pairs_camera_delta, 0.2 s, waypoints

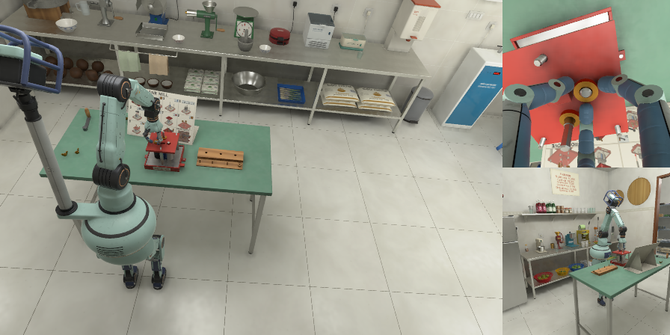R -538 -153 1812, -10 69 72, -69 -57 45, 33, tips 0 -25 146, 21 12 146, -21 12 146. Base. Camera 1437, 11 -68 -73

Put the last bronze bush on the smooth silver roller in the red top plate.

position x=+2 y=-12 z=-13 grip=+3 thumb thumb_x=+0 thumb_y=-3 thumb_z=+0 index index_x=+2 index_y=+2 index_z=+0 middle middle_x=-2 middle_y=+1 middle_z=+0 | base forward=+0 left=+0 turn_left=+0.0
